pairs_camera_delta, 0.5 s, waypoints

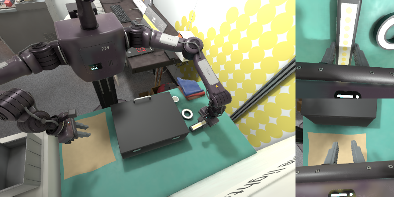R -268 141 627, 40 33 85, 44 75 -50, 28. L 345 158 912, -5 57 82, -45 -74 49, 38. Base. Camera 848, 6 -58 -82

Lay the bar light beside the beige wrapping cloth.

R: position x=+0 y=+0 z=+0 | L: position x=-14 y=-105 z=-129 rotation rx=-0.6 ry=-0.1 rz=+0.0 grip=-10 | base forward=+0 left=+0 turn_left=+0.0
